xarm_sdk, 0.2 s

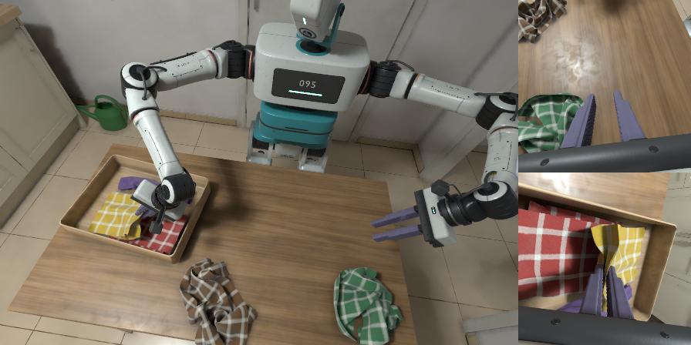R 504 -433 75, -7 -61 -79, -9 -79 61, 7. L 491 237 160, -2 -57 -82, -100 3 0, 30. Base. Camera 829 -77 800, -59 -3 -80, -14 99 6
right.set_servo_cartesian([504.1, -432.6, 75.2, 142.3, 0.1, -6.9])
right.set_gripper_position(49)
left.set_servo_cartesian([490.7, 237.3, 159.9, -179.9, -34.8, -92.0])
left.set_gripper_position(199)
base.move(0.0, 0.0, 0.0)

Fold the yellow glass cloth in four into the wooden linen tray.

right.set_servo_cartesian([504.8, -419.7, 63.8, 140.0, 0.2, -6.8])
right.set_gripper_position(34)
left.set_servo_cartesian([490.9, 237.5, 159.8, -179.9, -34.9, -92.0])
base.move(-0.2, 0.0, 0.0)
